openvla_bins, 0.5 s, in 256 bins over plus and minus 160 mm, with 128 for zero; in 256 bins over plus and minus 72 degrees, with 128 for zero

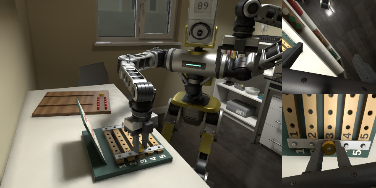R -3 188 718, -4 94 35, 79 -18 59, 27. L 341 -85 737, -4 94 35, 89 19 -40, 110. Base. Camera 486, 4 -94 -35

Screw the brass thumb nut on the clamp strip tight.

128 128 128 128 134 130 86 128 128 128 128 128 128 255 128 128 128
